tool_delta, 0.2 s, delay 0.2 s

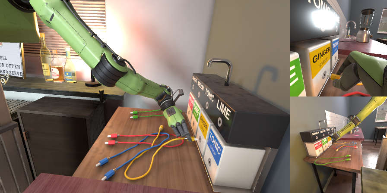R 188 342 493, 52 81 -26, -12 -23 -97, 5, tips 17 33 124, 16 60 125, 6 45 63, -10 43 56. Base. Camera 393, 2 34 94, 100 -5 0

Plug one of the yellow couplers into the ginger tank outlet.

R502500500500500500495t501514495i502488496m500500500r500500500
